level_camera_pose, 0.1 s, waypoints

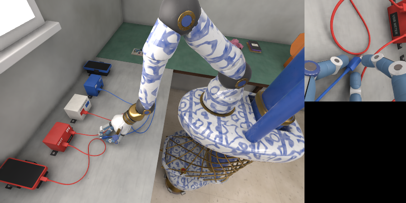R -179 626 316, -69 70 -16, -54 -35 77, 23, tips 0 -20 147, 17 10 147, -17 10 146. Base. Camera 1447, 4 76 64, 100 -5 0
R455656329431570484446465577023t500500500i500500500m500500500 B500500500

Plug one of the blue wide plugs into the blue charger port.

R455657329430570484447464577016t500506500i495498500m504497500
